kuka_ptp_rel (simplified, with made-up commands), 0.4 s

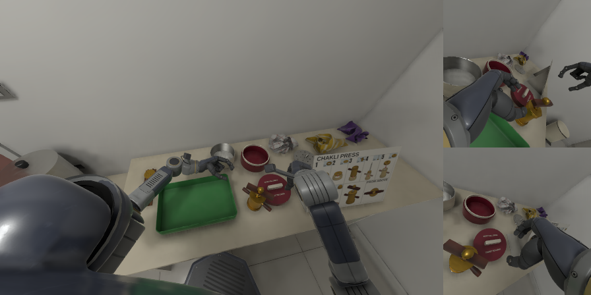R joints 32 27 -64 120 -4 -100 42, 454 -116 259, 11 -1 -99, 99 -13 11, 52, tips 15 13 125, 24 80 126, 6 80 126, -10 40 66, -22 39 60. L joints 86 34 -98 81 116 -54 -15, 449 125 182, -15 -94 -30, -99 16 0, 47, tips 15 -16 125, 24 -78 125, 6 -78 125, -10 -40 66, -21 -39 60. Torso joints 702. Base. Head 20 49. Camera 106 28 761, 62 23 -75, 35 -94 0

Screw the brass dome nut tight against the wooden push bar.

R: PTP_REL {A1 4.17, A2 0.17, A3 2.44, A4 0.12, A5 3.31, A6 1.67, A7 -4.77}
R: GRIP(52.3)
L: PTP_REL {A1 -0.03, A2 0.24, A3 0.41, A4 -0.09, A5 0.13, A6 -0.43, A7 0.10}
L: GRIP(47.2)
